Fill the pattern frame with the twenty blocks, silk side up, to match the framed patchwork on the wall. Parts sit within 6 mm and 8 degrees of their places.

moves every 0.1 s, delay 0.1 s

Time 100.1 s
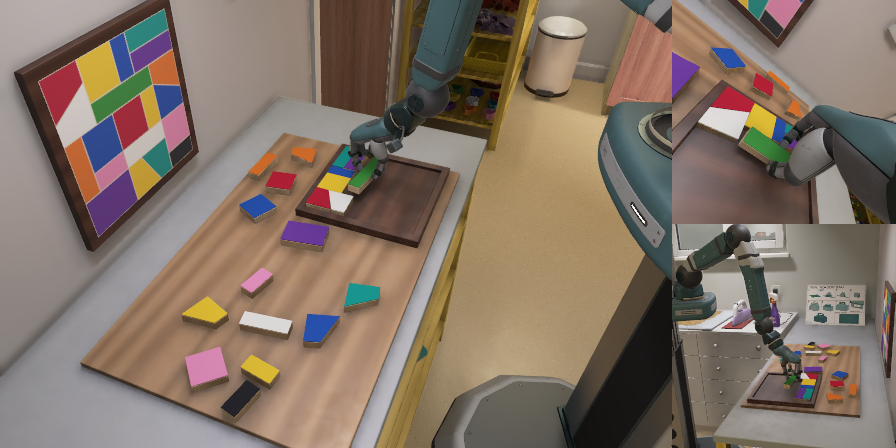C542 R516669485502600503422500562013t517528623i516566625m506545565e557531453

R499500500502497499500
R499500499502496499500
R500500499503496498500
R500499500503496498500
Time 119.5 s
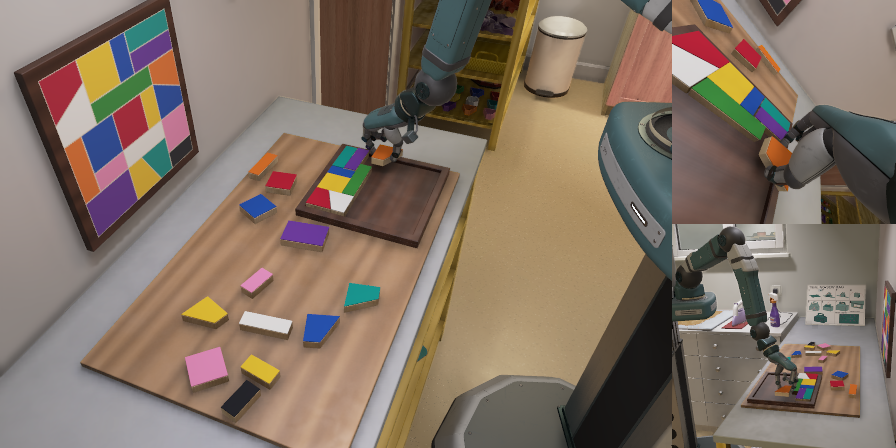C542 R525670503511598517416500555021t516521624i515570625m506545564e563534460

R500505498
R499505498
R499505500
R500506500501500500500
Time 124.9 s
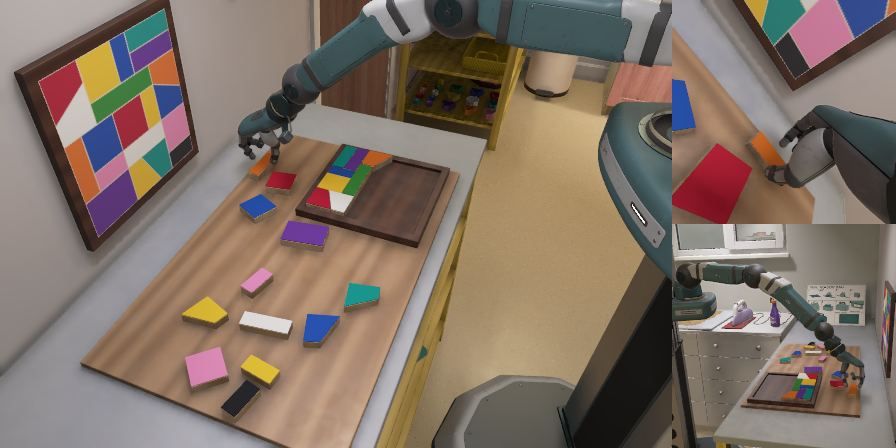C542 R458674504506598518405500532021t515522624i515572626m506543574e543570449

R500509500
hold
R500501500
Rt500504500i500495500
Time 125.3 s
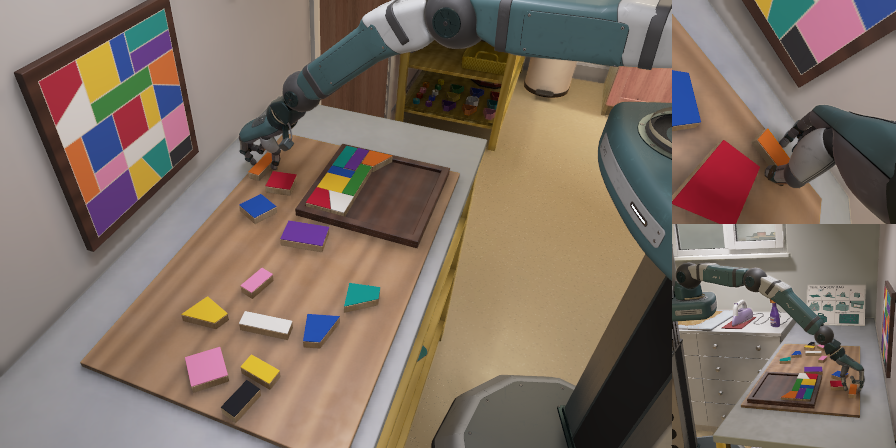C542 R458677504506598518405500532021t515522624i515572626m506543574e543573449

hold
R500500500t500504500i500495500
Rt500504500i500494500
Rt500504500
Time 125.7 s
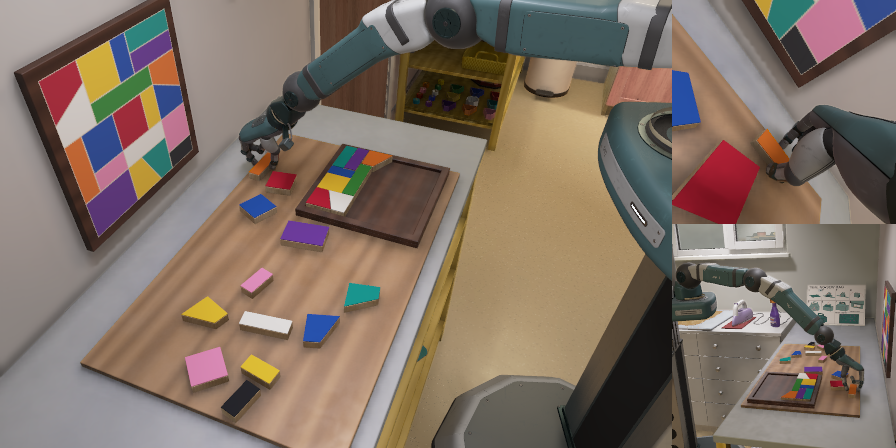C542 R458677504506598518405500532014t515526624i516567626m506543574e543573449

Rt500499500i500499500
Rt500503499i500496498m500500499
Rt500506499i501493498m500500497
hold
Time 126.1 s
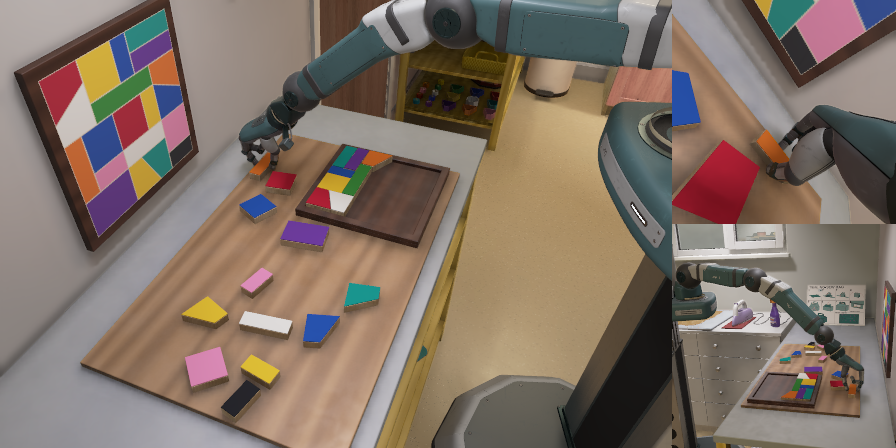C542 R458677504506598518405500532013t515526624i515565625m506543574e543573449

Rt500507499m500500497
Rm500500497
Rm500500497
Rm500500497
hold
R500500500498502501500m500500497
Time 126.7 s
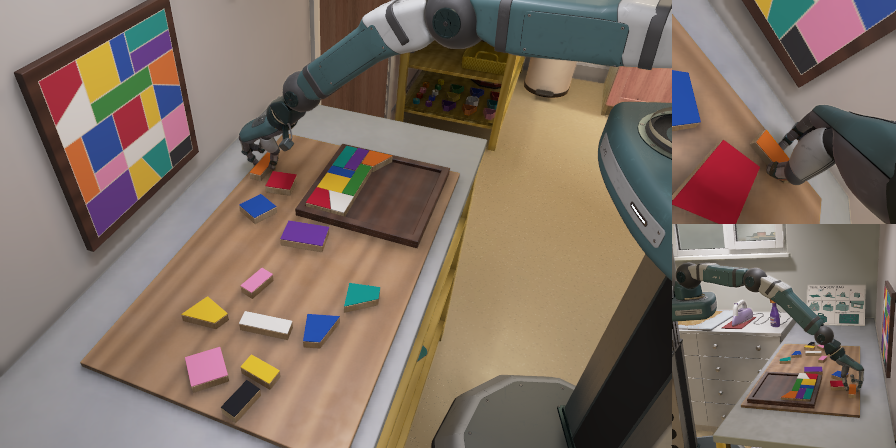C542 R458677504506598518405500532012t515527625i516565625m507544569e543573449

R500500501497505501500
R501500502494509502500
R501500502492512504500t501507498m500501498
R501500503491514505500
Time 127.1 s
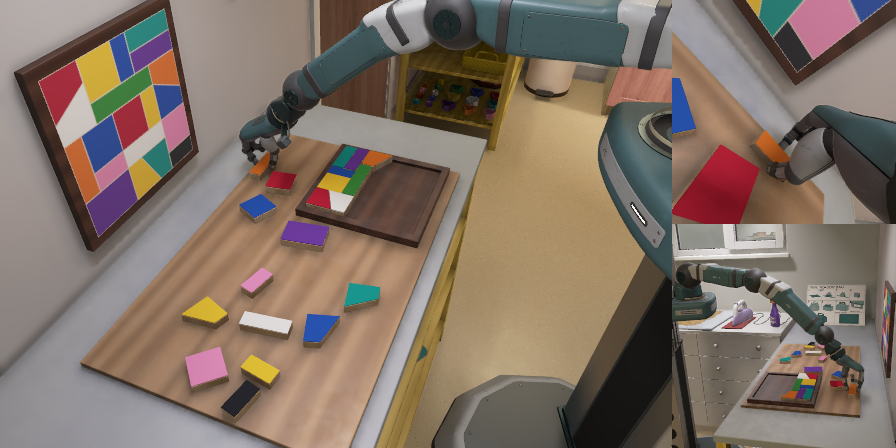C542 R458677504506599512408500539012t515527624i516565625m507544566e544574449

R502500503491515505500
R502500503491515506500
R503501503491516507500
R503500503492515507500
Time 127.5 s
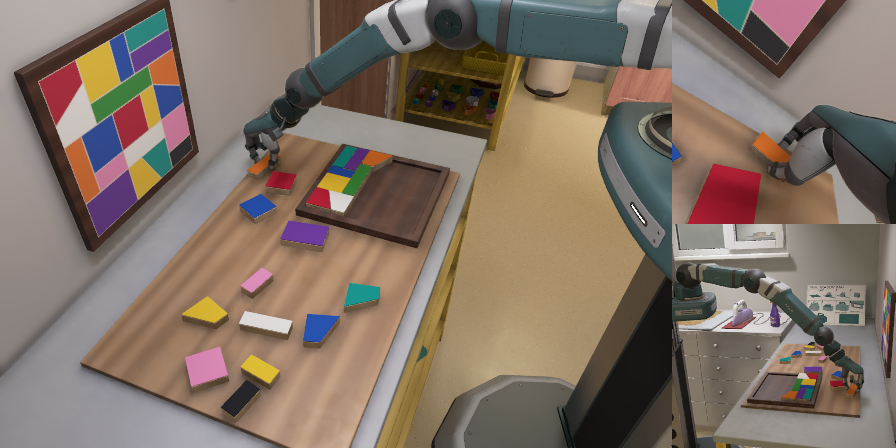C542 R459677504499600498419500559012t515527624i516565625m507545565e544574451

R503500503492515507500
R502500502492515508500
R502501502493515509500
R503501502494514510500
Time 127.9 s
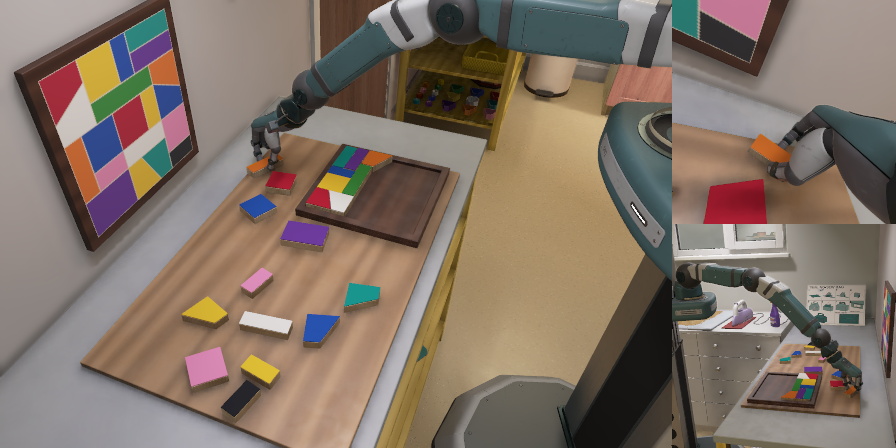C542 R459677505486598487435500576012t515527624i516565625m507545565e545573452

R504501502494514510500
R504501502493514511500
R503501501494514511500
R503501500495513512500
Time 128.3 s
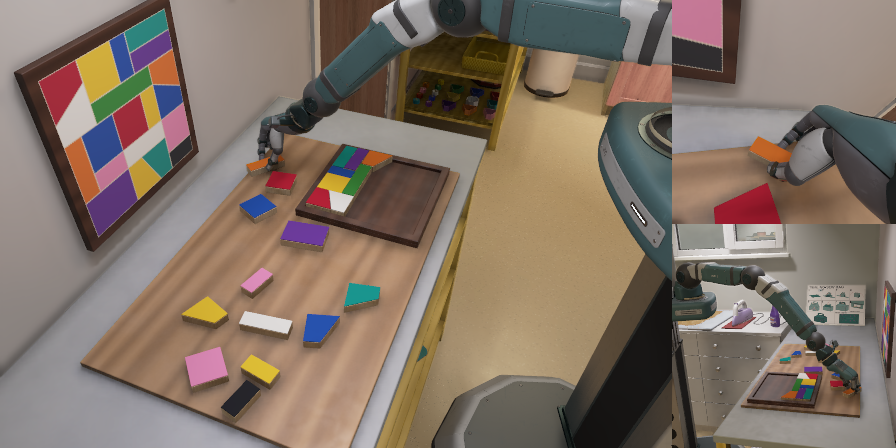C542 R460678506468593483453500588012t515527624i516565626m507545565e546570453

R503501500495512513500
R503502500495511513500
R503502499496510513500t502506499
R502501499498507510500
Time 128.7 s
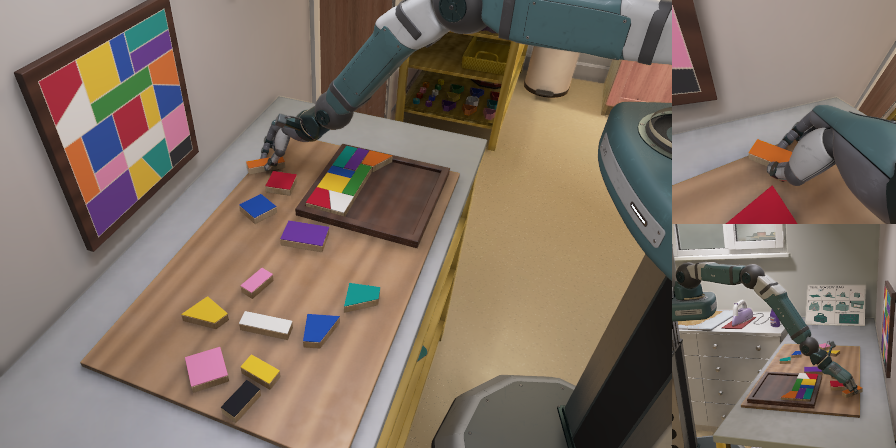C542 R460678506447583484470500596012t515527624i516565626m507545565e546570453

R501501500499504506500t501504499i500495499
R500501500499502503500t500502500i500498500
Rt499499500i500501500
Rt499497500i500503500
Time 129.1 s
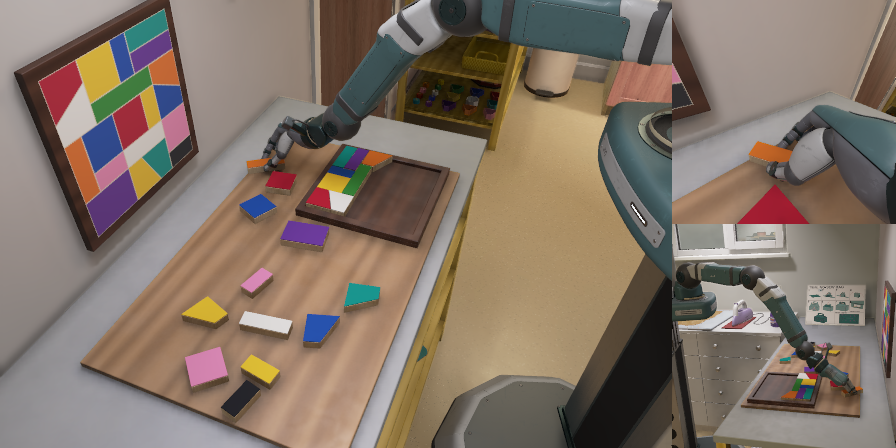C542 R460678506438577486478500597013t516527624i515565626m507545565e546571453

Rt499495500i500505500
Rt500493500i500508500m500500502
Rt500496500i500506500m500499507
Ri500503500m500499508
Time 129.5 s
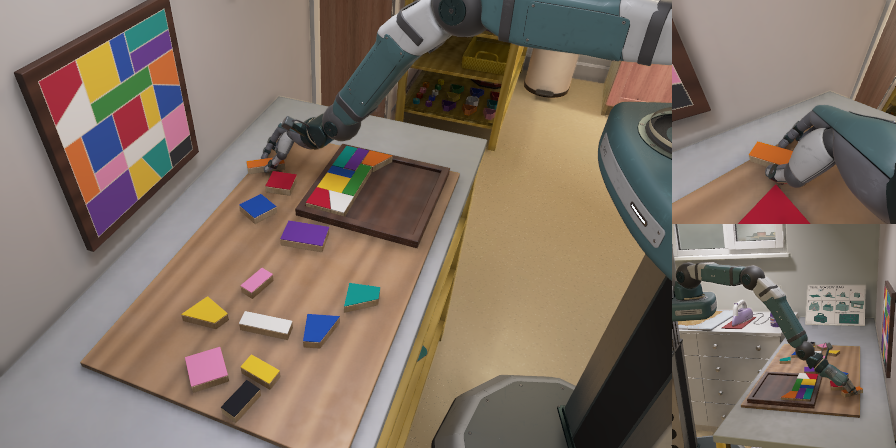C542 R460678506438577486478500597020t515522624i515570626m507545565e546571453

Rm500499507
hold
hold
hold
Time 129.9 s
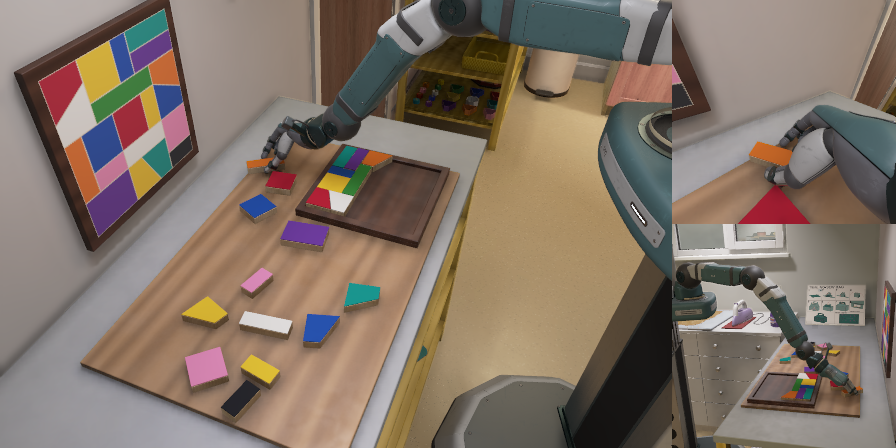C542 R460678506438577485478500597023t515520624i515573626m507543573e546571453

R500493500
R500486500501499500500
R500485500505495497500m500500501
R499487499509491493500t500495500i500505500
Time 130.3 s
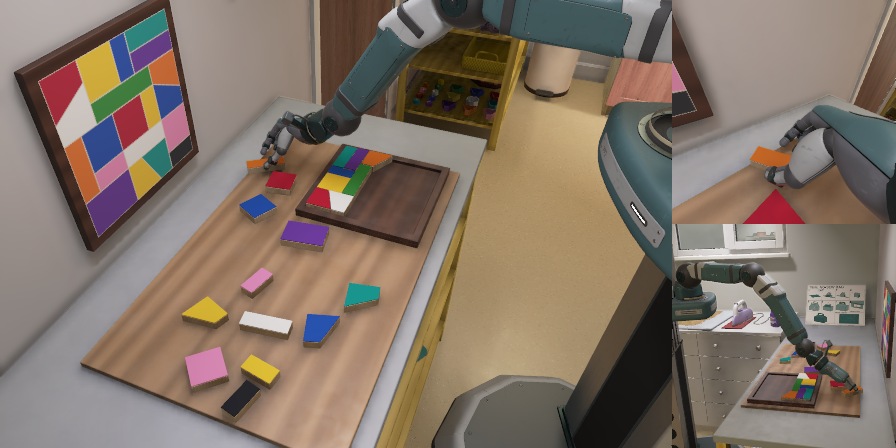C542 R460674506438577486476499597023t515520624i515573626m507543574e546568453

R498489499513486489500t500483500i500517500
R497490498517482487500t500474500i500526499
R497493497518481486500i500520500
R497494497518481486500i500512499
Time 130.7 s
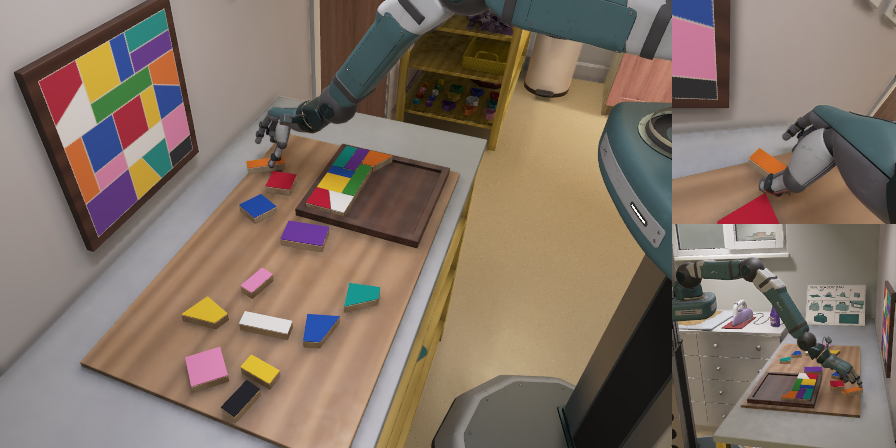C542 R460670506455589493454484587051t515502625i515593626m507543574e546563453

R498495497519481486500
R498497497519480486500
R497498497519480486500
R497499497518480486500
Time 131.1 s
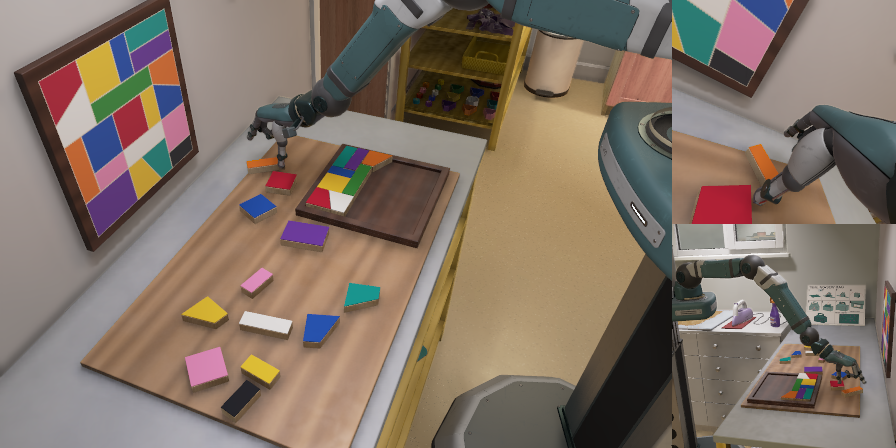C542 R460669505475596509427475563061t515494624i515596626m507543574e545560451

R498501496518481487500
R499502496519480487500
R499503496519480487500
R499504496519480487500
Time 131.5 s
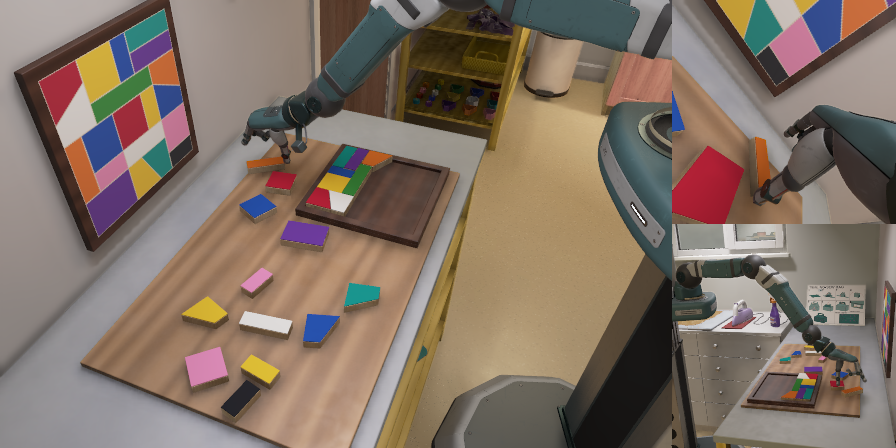C542 R460669504488594531407478531061t515494624i515596627m507543574e544560450

R499506496518481487500
R499507497517482488500
R500507497515484490500
R501507497513487492500
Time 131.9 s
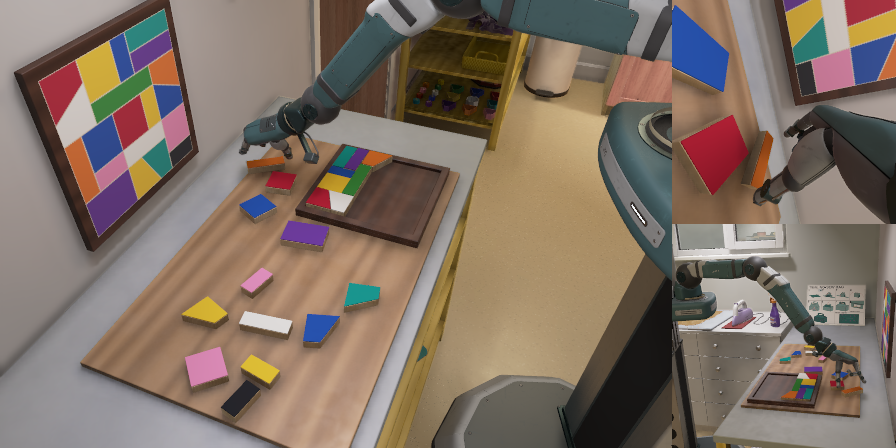C542 R460671504492584553400492499061t515494624i515596627m507543574e543562448

R501505498509491495500
R500503499505495497500
R500502500502498498500
hold
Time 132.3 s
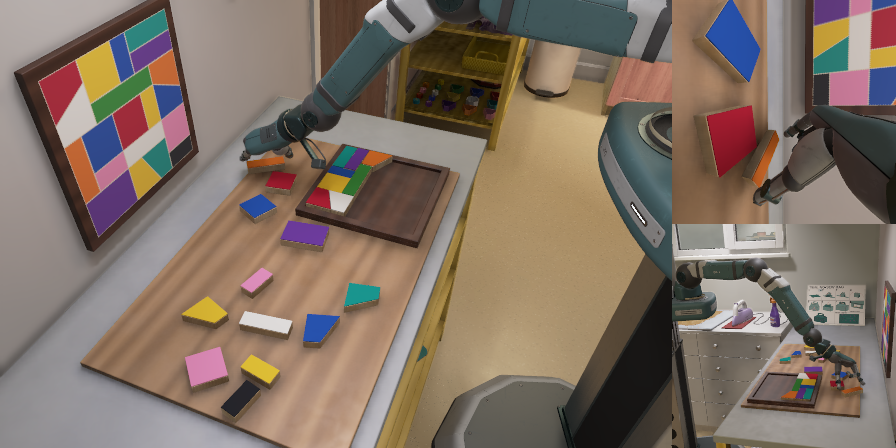C542 R460673504491578562401500486061t515494624i515596627m507543574e542564447

R500500500500500500500
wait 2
R500504500
R500508500501500500500
R500510500
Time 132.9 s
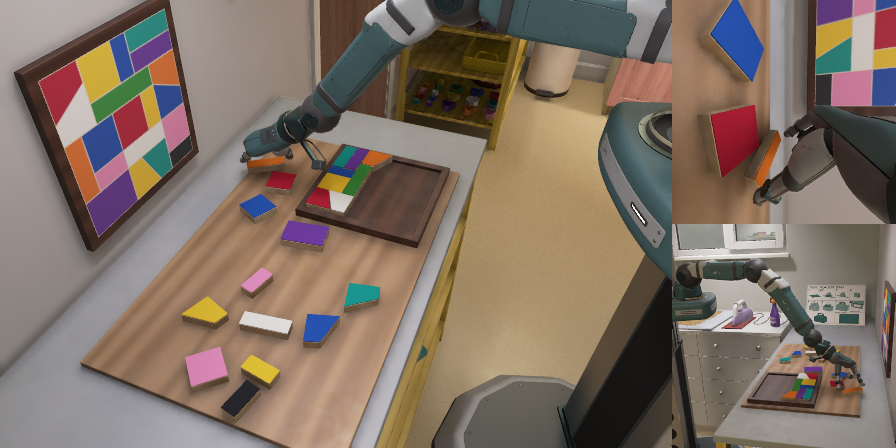C542 R460674504491578562401500486061t515494624i515596627m507543574e542564447

R500509500
R501506500500500500500
hold
Ri500505498
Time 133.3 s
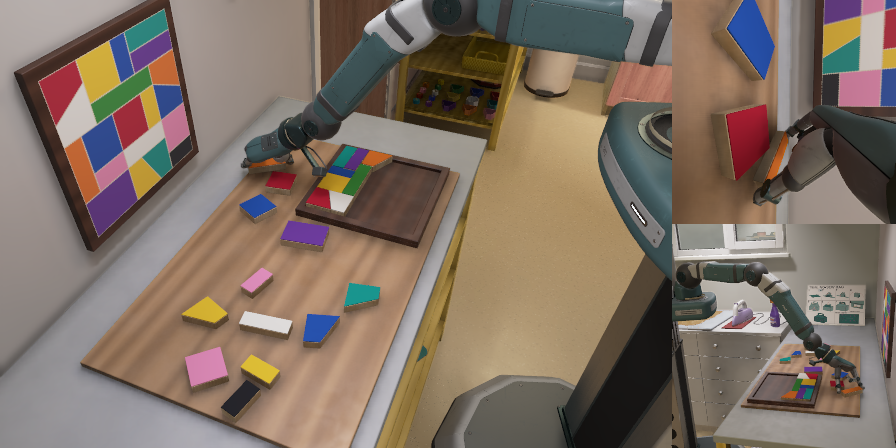C542 R460677504491578562401500486061t515494624i515596627m507543574e542568447

Rt500506500i500502498
Ri500501499
Ri500501499
Rt500501501i500505499
Rt500505501i500501500m500500498
Rt500506501i500499500m500500497
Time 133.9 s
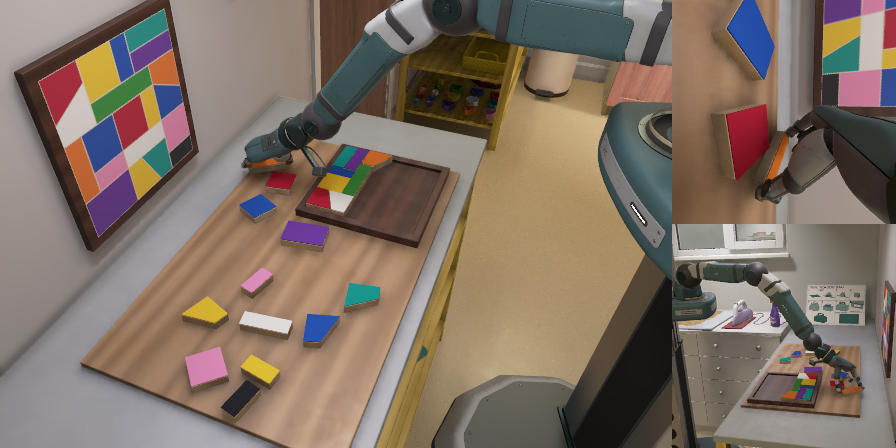C542 R460677504491578562401500486057t515497624i515595627m507543574e542568447

Rt500506501
Rm500500497
Rt500505500i500496501m500500497
Rt500504500m500500497
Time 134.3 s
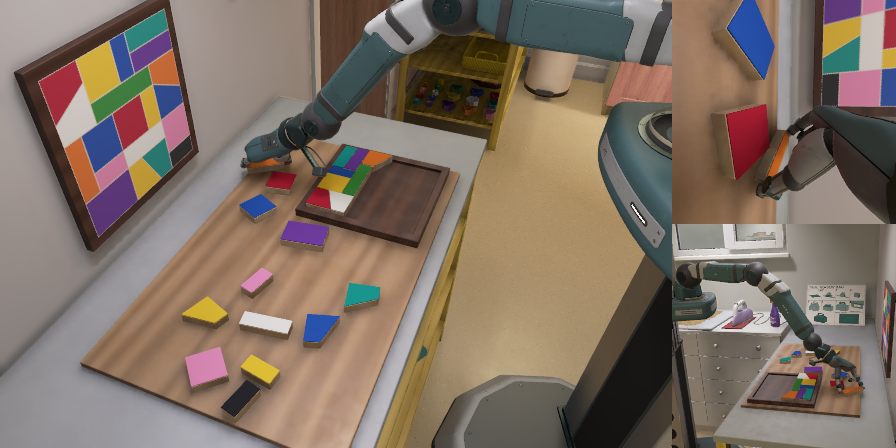C542 R460677504491578562401500486054t515501625i515597626m507543571e542568447

Rm500500497
Rm500500497
Rm500500497
hold
Rm500501498
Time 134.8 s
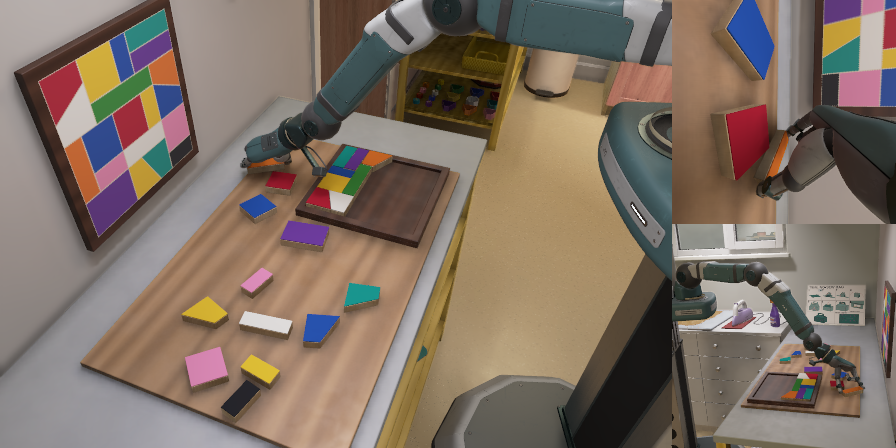C542 R460677504491578562401500486054t515501625i515597626m507543566e542568447

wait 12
R500500501498501500500
R501500502495504499500
R501500504491507499500
R501500505489509499500
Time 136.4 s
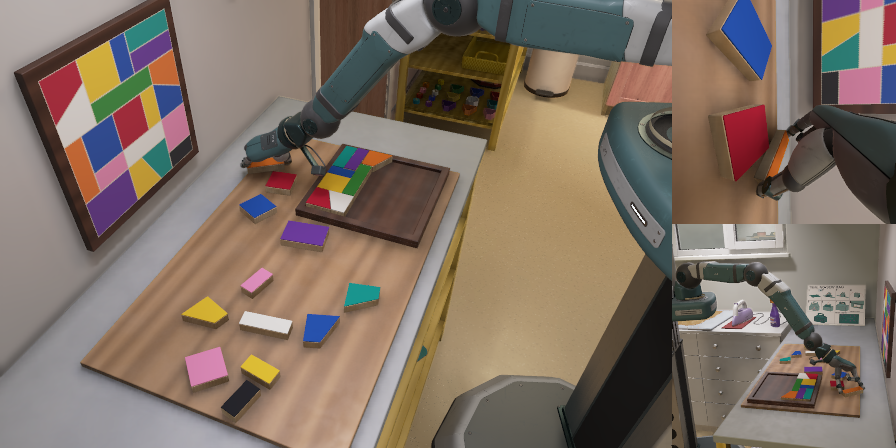C542 R460677504493580560401500488054t515501625i515597626m507544565e542568448

R501500505487511500500
R502499505486513500500
R502499506487513501500
R502500507488514501500
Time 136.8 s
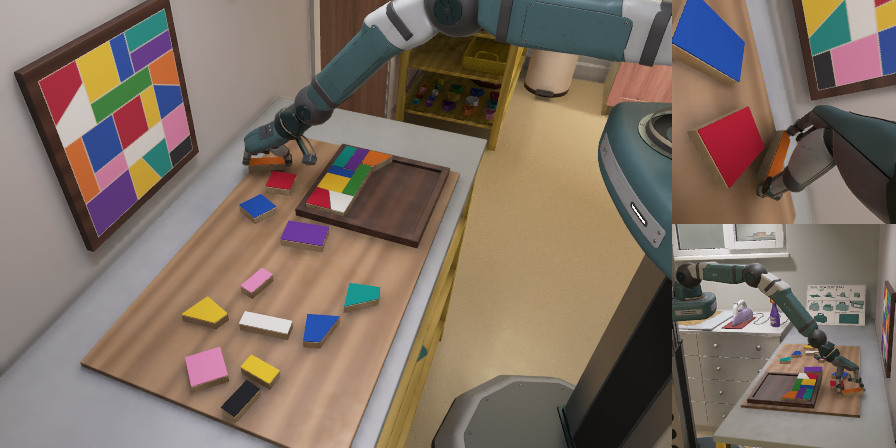C542 R461677505502590544400500505054t515501625i515597626m507544565e543569449

R502500506488514502500
R501500504488514502500
R501500504489515503500
R502500505490515504500
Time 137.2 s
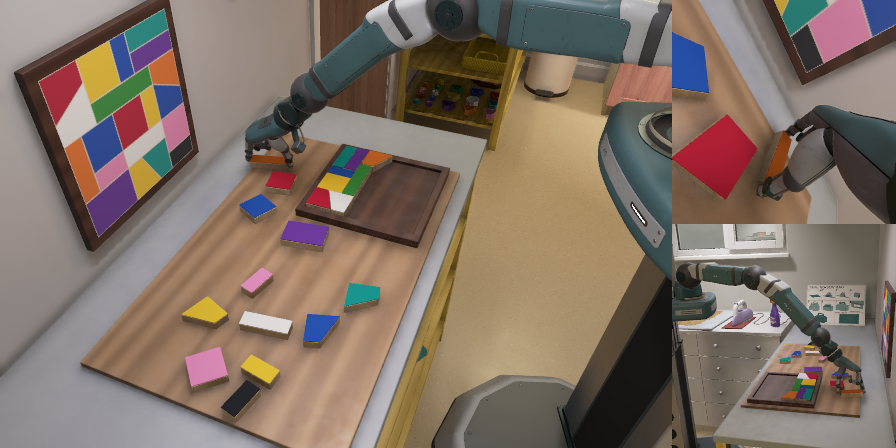C542 R462678507507596526403500526054t515501625i515597626m507544565e544572450

R502500505490515504500
R502500503490515505500
R501500502491515505500
R501500502491515506500
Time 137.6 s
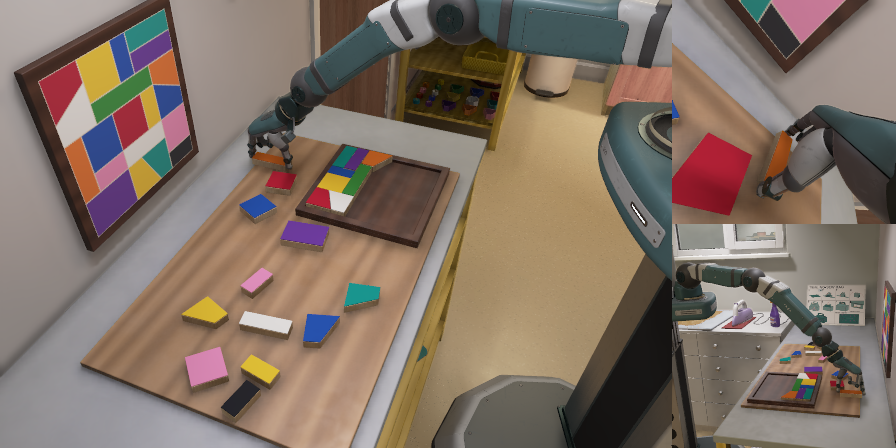C542 R462678508504600509412500547054t515501625i515597626m507544565e545573452

R501500502492515506500
R502500502493513506500
R502500502494510504500
R501499501496507503500
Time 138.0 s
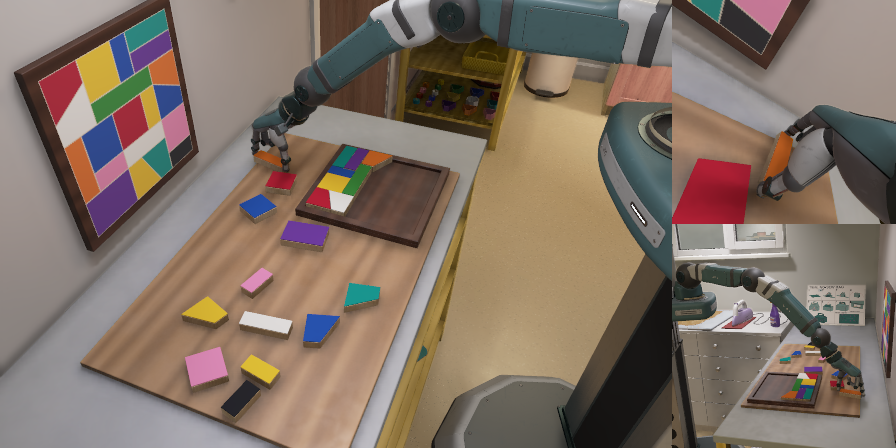C542 R462677508496600496424500565055t515501625i515597626m507544565e546573453

R500495501
R501488499
R507481494
R514477487501498499500
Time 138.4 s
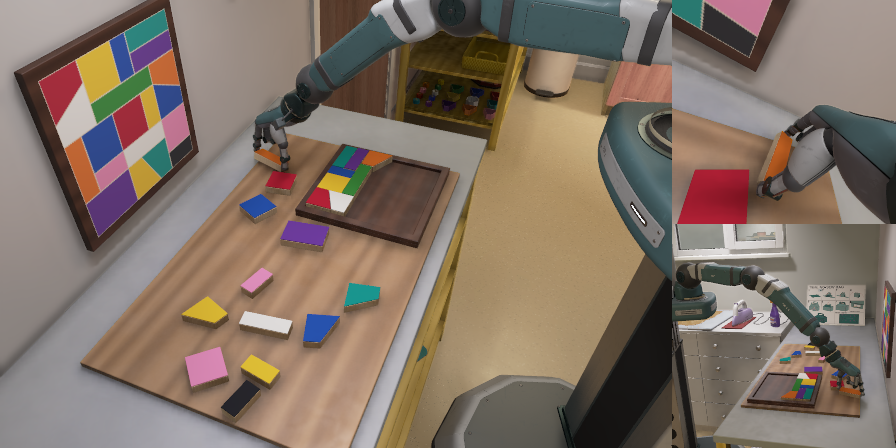C542 R462675508493599493428500570054t515501625i515597626m507544565e546569453

R525479476502496498500
R536484466502495498500
R542488461502494497500
R543492459503493497500
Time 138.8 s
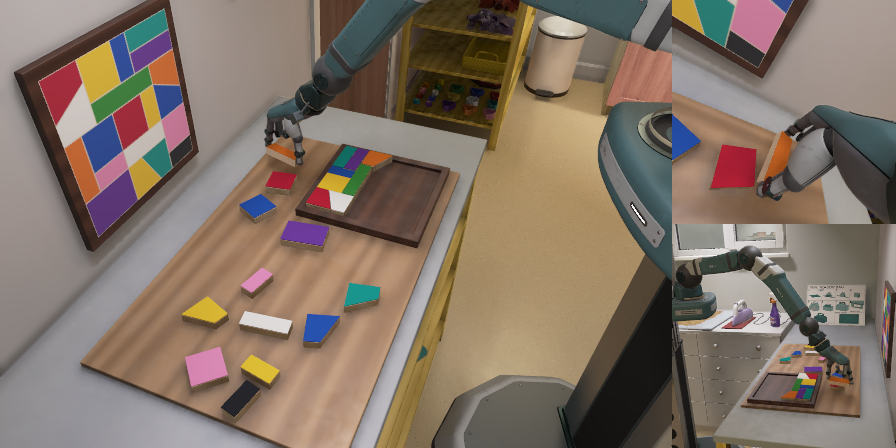C542 R473667498494600495425499566054t515501625i515597626m507544565e548549451

R543496458503493497500
R543500458502493497500
R543502458502494497500
R543504458502493497500
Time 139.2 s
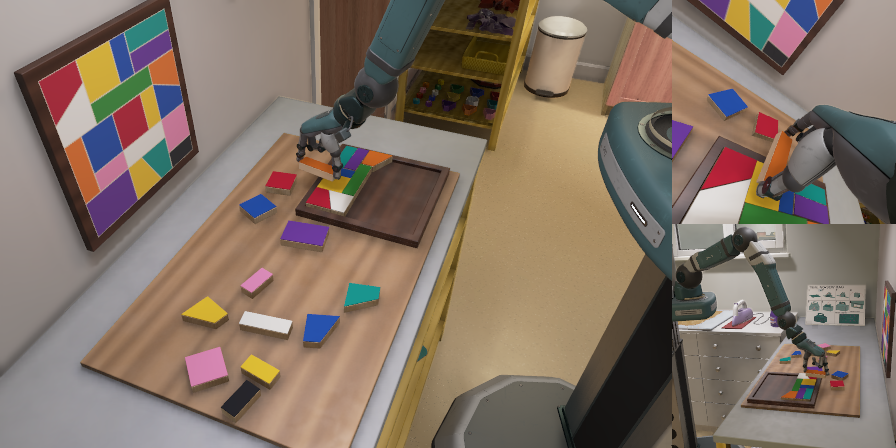C542 R493664481498600499419499558054t515501625i515597626m507544565e551533446

R541505460502493497500
R539506463502493498500
R533507468502494498500
R526507475501495498500
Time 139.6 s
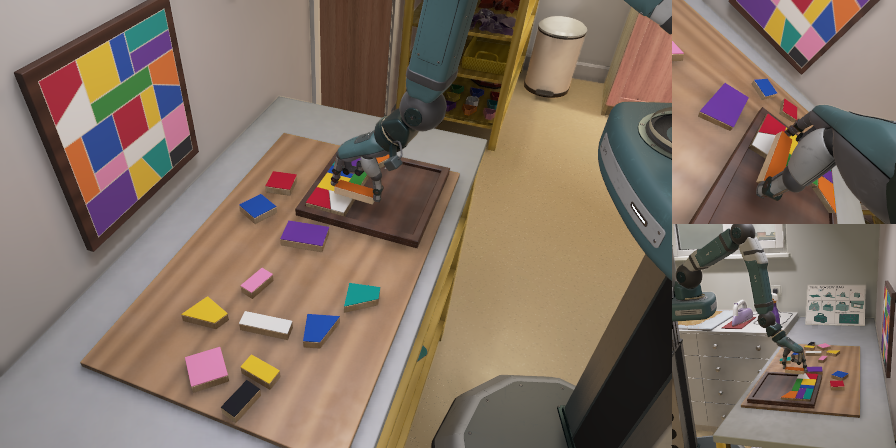C542 R511666464501600503413499550054t515501625i515597626m507544565e552527442

R516509484
R507509492500499499500
R502506497
hold
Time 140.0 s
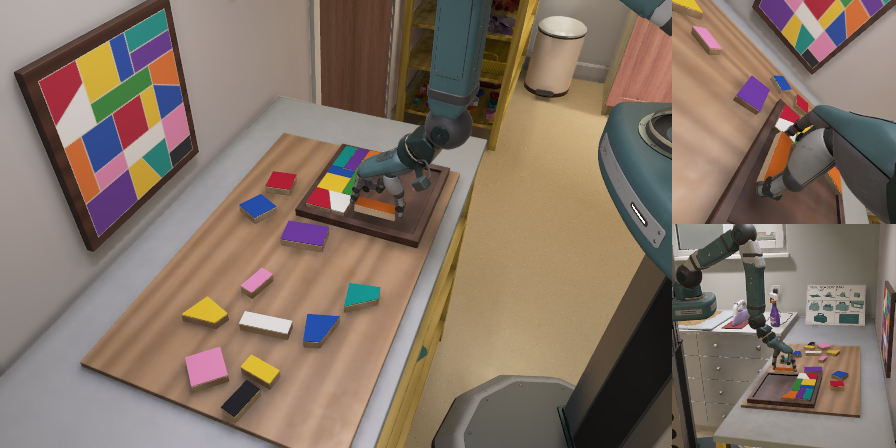C542 R519670457503600505411500546054t515501625i515597626m507544565e551529441

R499500500500500500500
hold
hold
hold
R500502500500500501500t502504501
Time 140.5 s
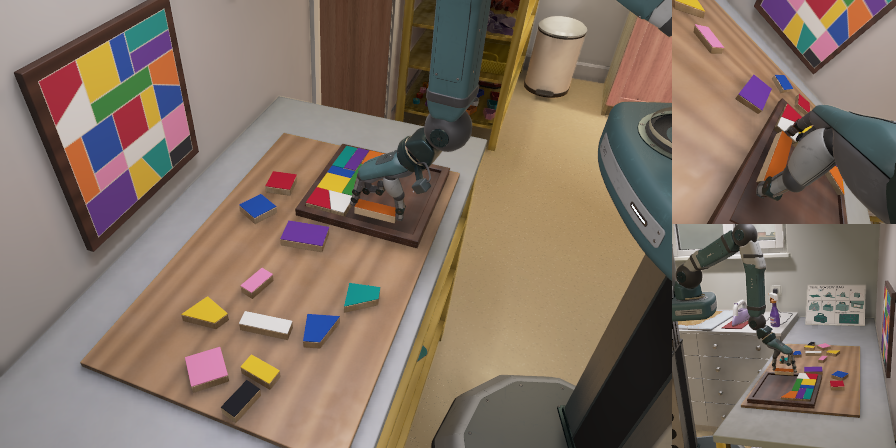C542 R519670457503600505411500545054t515501625i515597626m507544565e550529441

R500504500500501501500
R500507500500501501500
R501510500
R500509498t499504500
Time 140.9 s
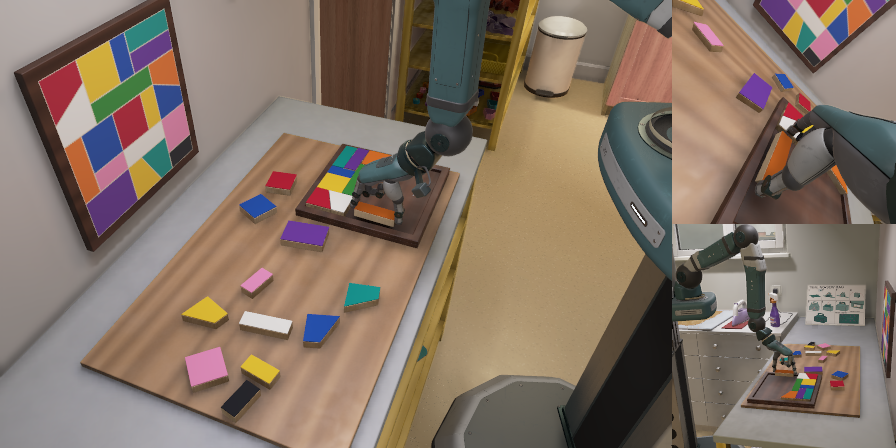C542 R519673457502600505411499546055t517501625i515597626m507544565e549531442

R498505497
R499503498500500500500
R500502499
R500501500500500500500
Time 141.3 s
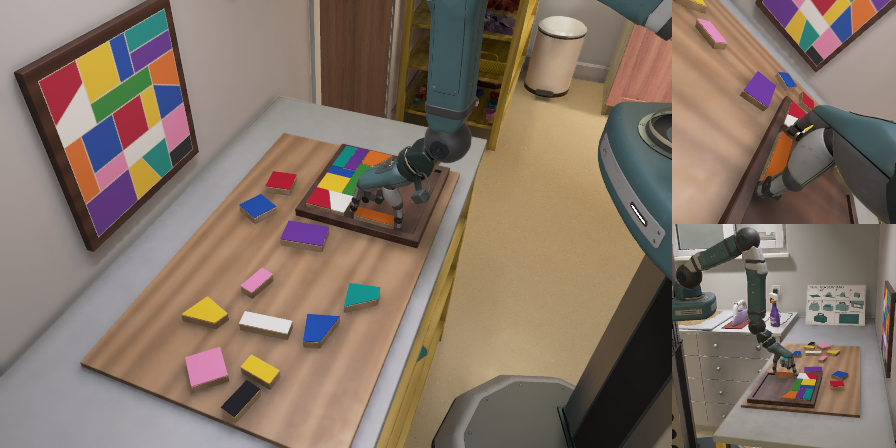C542 R519675456501600505411499546054t516501625i515597626m507544565e548534442

R500500500t500503500i500497500
R501498500503498502500i500498500m500500501
R502497500506496503500t500502500i500499500
R502496501508495504500t500501500i500501500m500500502
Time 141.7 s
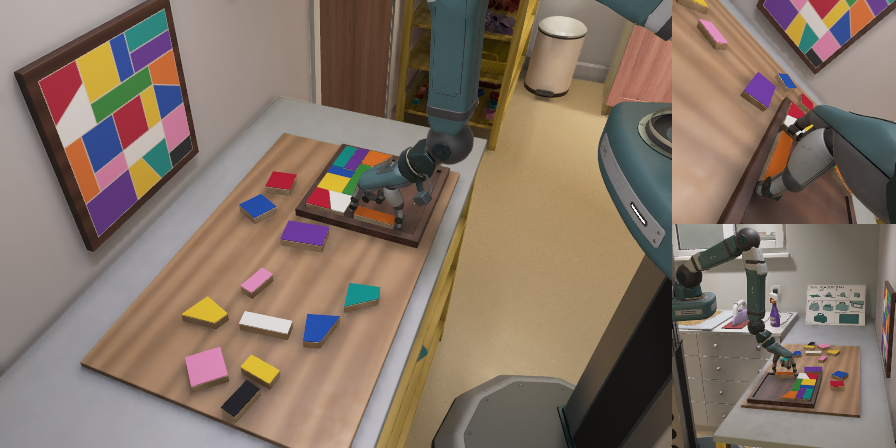C542 R519674456499600507410496544054t516501625i515596626m507544565e548535442

R501496501508495505500t499500500m500500502
R497498502505496503500m500499503
R491499504m500499503
R489500505t500494500i500501499m500500506
